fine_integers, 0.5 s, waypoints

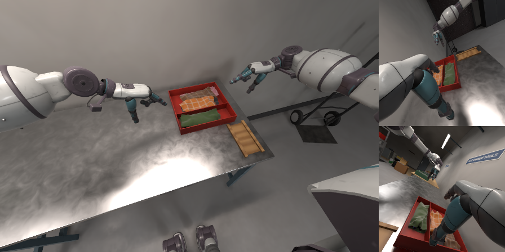R 667 -433 211, 4 54 -84, 9 84 54, 85, tips 21 -13 152, 21 129 153, 8 54 93. L 587 49 232, -1 -21 -98, -30 93 -20, 85, tips 21 14 152, 21 -130 153, 9 -54 92. Base. Head -14 54. Camera 163 -18 673, 56 -14 -81, -25 -97 0
66710,-43313,21090,1481,29981,8816,8462,2121,-1349,15190,2105,12898,15284,842,5408,9303,58712,4932,23152,4621,-30432,3232,8535,2110,1363,15169,2100,-12977,15252,893,-5447,9239,0,0,0,-2502,9512

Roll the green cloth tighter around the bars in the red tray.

done
